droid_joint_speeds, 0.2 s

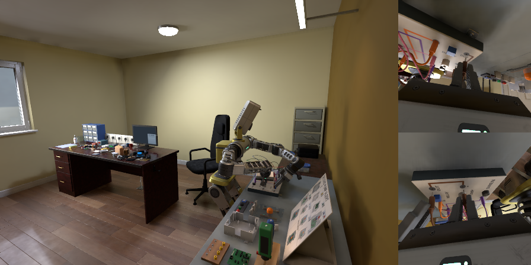R joints 93 79 -101 134 117 -61 -59, 276 -167 76, -15 59 -79, -97 -24 0, 11. L joints 85 -16 -88 46 121 -98 -102, 358 -157 77, -59 -15 -79, 24 -97 0, 11. Torso joints 321. Base. Camera 503 -1554 671, -46 87 -17, 89 46 -2

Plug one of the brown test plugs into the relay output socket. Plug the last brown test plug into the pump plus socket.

[0.00, 0.00, 0.00, 0.00, 0.00, 0.00, 0.00, 1.00, 0.00, 0.00, 0.00, 0.00, 0.00, 0.00, 0.00, 1.00, 0.000, 0.000, 0.000, 0.00]
